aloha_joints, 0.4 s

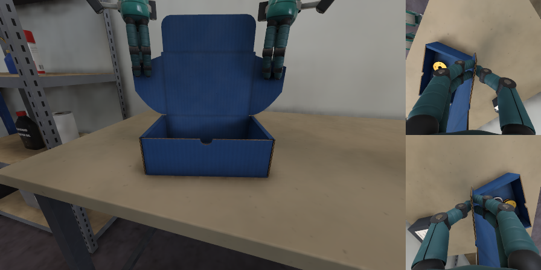R joints 111 53 -68 76 94 -98 -103, 592 -159 967, 1 0 -100, -88 48 -1, 0, tips 0 -8 145, 12 5 146, -12 7 146. L joints 112 48 -67 70 92 -100 -113, 608 140 972, 2 1 -100, 94 34 2, 0, tips 0 8 145, 12 -5 146, -12 -7 146. Torso joints 409. Base. Head 0 22. Camera 192 0 976, 93 0 -37, 0 -100 0
[1.954, 0.832, -1.166, 1.220, 1.599, -1.744, -1.974, 0.00, 0.000, 0.008, 0.145, 0.012, -0.005, 0.146, -0.012, -0.007, 0.146, 1.934, 0.922, -1.183, 1.333, 1.643, -1.717, -1.793, 0.00, 0.000, -0.008, 0.145, 0.012, 0.005, 0.146, -0.012, 0.007, 0.146, 0.409, 0.000, 0.000, 0.000, -0.002, 0.383]

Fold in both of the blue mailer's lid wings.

[1.939, 0.858, -1.150, 1.320, 1.592, -1.735, -1.612, 0.00, 0.000, -0.017, 0.130, 0.012, 0.014, 0.136, -0.012, 0.012, 0.136, 1.926, 0.940, -1.170, 1.414, 1.641, -1.708, -1.465, 0.00, 0.000, 0.015, 0.130, 0.012, -0.012, 0.136, -0.012, -0.014, 0.136, 0.409, 0.000, 0.000, 0.000, -0.001, 0.383]
